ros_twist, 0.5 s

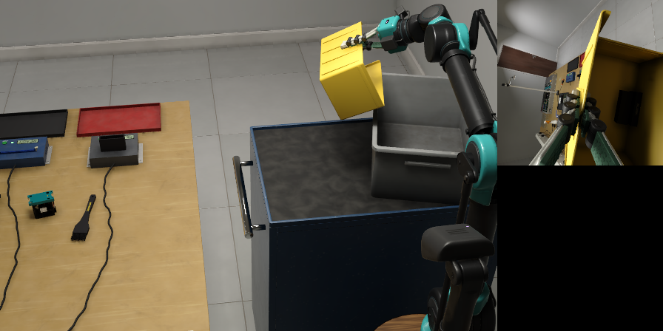R 842 115 1325, 50 73 -46, -10 -48 -87, 2. Camera -869 573 2268, 79 -8 -61, -11 -99 -1

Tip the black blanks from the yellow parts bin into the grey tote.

twist: {linear: {x: -0.036, y: -0.150, z: 0.036}, angular: {x: 0.67, y: -0.16, z: -0.07}}
gripper: {position: 0.000}
